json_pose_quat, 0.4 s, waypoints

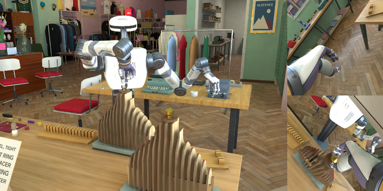R 557 -80 358, 0 0 -100, -96 27 0, 21, tips 15 29 124, 24 65 125, 6 65 124, -10 40 62, -21 40 56. L 284 546 207, 0 0 -100, -88 -47 0, 23, tips 15 -28 124, 23 -66 126, 6 -66 125, -10 -40 66, -22 -39 60. Base. Camera 1807 -250 637, -94 20 -26, 21 98 -1
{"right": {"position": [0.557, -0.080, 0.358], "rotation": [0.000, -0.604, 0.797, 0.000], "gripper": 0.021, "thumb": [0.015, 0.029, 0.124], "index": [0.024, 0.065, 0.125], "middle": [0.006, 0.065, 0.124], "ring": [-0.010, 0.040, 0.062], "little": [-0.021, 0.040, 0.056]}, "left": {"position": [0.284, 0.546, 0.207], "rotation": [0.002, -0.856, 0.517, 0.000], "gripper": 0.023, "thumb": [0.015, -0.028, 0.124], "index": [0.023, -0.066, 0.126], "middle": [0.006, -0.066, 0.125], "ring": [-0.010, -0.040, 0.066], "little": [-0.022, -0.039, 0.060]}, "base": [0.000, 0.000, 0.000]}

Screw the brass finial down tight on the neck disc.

{"right": {"rotation": [-0.001, -0.353, 0.935, -0.002], "gripper": 0.007, "thumb": [0.019, 0.064, 0.108], "index": [0.021, 0.045, 0.118], "middle": [0.006, 0.047, 0.116], "ring": [-0.010, 0.041, 0.058], "little": [-0.021, 0.040, 0.053]}, "left": {"thumb": [0.015, -0.027, 0.125], "ring": [-0.010, -0.040, 0.067], "little": [-0.021, -0.039, 0.060]}}
